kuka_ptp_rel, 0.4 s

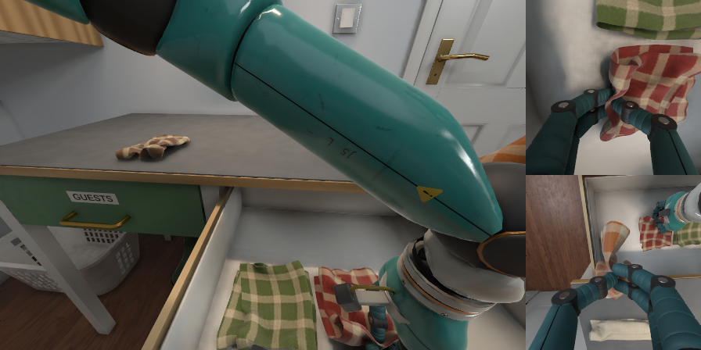R joints 110 99 -80 127 -76 83 143, 395 -310 313, 0 0 -100, 1 100 0, 0, tips 0 -3 141, 12 7 145, -12 7 144. L joints 105 3 -105 87 -108 64 114, 322 -139 24, 9 0 -100, 100 0 9, 0, tips 0 6 142, 12 -8 145, -12 -8 145. Torso joints 406. Base. Head 5 28. Camera 190 8 340, 88 8 -47, 9 -100 0

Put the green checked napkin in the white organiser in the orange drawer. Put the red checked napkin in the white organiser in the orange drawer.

L: PTP_REL {A1 -1.24, A2 0.67, A3 1.23, A4 -1.25, A5 3.49, A6 -0.53, A7 -3.96}
L: GRIP(26.4)
L: SET_thumb({thumb_x 0.0, thumb_y 22.2, thumb_z 6.4})
L: SET_index({index_x 0.0, index_y -17.5, index_z 4.3})
L: SET_middle({middle_x 0.0, middle_y -19.0, middle_z 4.3})
